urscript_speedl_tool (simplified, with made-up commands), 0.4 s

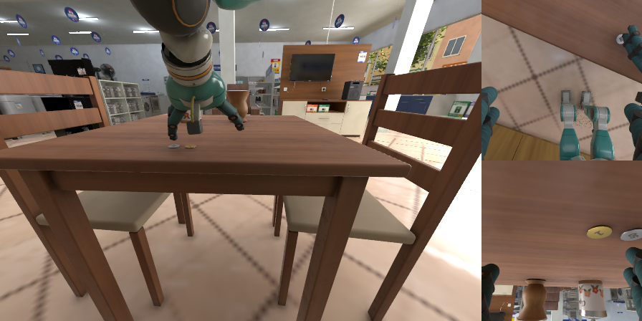R -76 67 359, -6 67 74, -99 5 -13, 126, tips 0 -75 146, 12 74 147, -12 74 147. L -266 -119 214, 0 100 0, 95 0 30, 126, tips 0 75 145, 12 -74 147, -12 -74 147. Camera 866, 0 37 93, 100 0 0

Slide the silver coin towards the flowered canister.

right: speedl(in_tool([0.011, 0.007, 0.010, 0.02, 0.00, 0.01]), a=5)
right: rq_move(0)
right: set_thumb([0.000, 0.000, 0.000])
right: set_index([0.000, 0.000, 0.000])
right: set_middle([0.000, 0.000, 0.000])
left: speedl(in_tool([0.000, 0.000, 0.000, 0.00, 0.00, 0.00]), a=5)
left: rq_move(0)
left: set_thumb([0.000, 0.000, 0.000])
left: set_index([0.000, 0.000, 0.000])
left: set_middle([0.000, 0.000, 0.000])
